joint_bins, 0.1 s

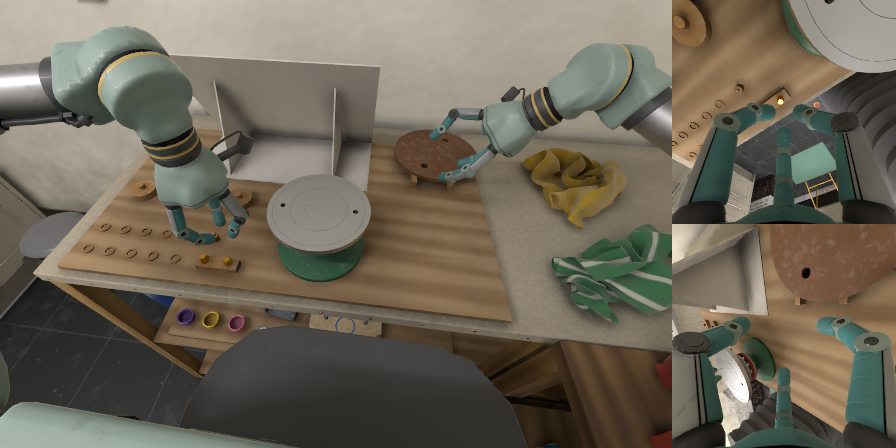R joints 82 43 -71 88 -100 80 -34, 598 -143 996, 21 60 -77, -55 -58 -60, 84, tips 0 -50 146, 43 25 146, -43 25 146. L joints 106 57 -95 130 -112 107 -57, 373 241 983, 0 -4 -100, -9 -100 4, 25, tips 0 21 147, 18 -10 147, -18 -10 147. Torso joints 327. Base. Head 8 50. Camera 102 11 1357, 63 9 -77, 14 -99 0

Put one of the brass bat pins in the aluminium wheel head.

130 123 128 103 133 133 116 151 128 128 128 128 128 128 128 128 128 123 129 126 130 123 124 131 46 128 128 128 128 128 128 127 128 128 128 128 128 128 128 128
